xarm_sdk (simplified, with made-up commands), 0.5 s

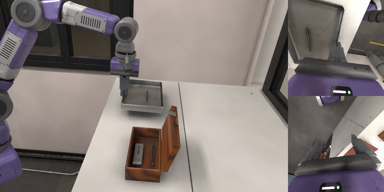R 427 46 213, 0 0 -100, 0 100 0, 94. L 267 549 50, -2 -2 -100, -68 -73 3, 2. Camera 878 86 469, -64 59 -49, 66 75 4
right.set_servo_cartesian([427.1, 45.7, 213.0, -180.0, 0.0, -180.0])
right.set_gripper_position(850)
left.set_servo_cartesian([267.0, 548.8, 50.2, 178.0, 0.0, -43.1])
left.set_gripper_position(23)

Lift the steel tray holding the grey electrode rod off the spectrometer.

right.set_servo_cartesian([427.1, 45.6, 213.0, -180.0, 0.0, -180.0])
left.set_servo_cartesian([279.8, 533.1, 79.9, 177.1, 0.2, -67.3])
left.set_gripper_position(0)
